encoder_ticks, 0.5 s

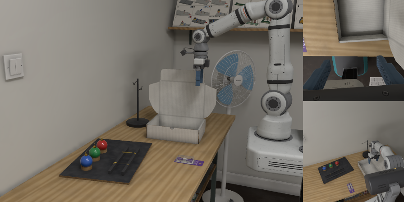R joints 16 -1 118 1 64 -17, 421 -102 305, 0 2 -100, 0 -100 -2, 82. Torso joints 490. Base. Camera 174 1505 612, 29 -93 -25, -96 -30 1
2233,2035,3389,2061,2772,1855,82,490,0,0,2048

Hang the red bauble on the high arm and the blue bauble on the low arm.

2131,2134,3353,2180,2742,1858,15,490,0,0,2048
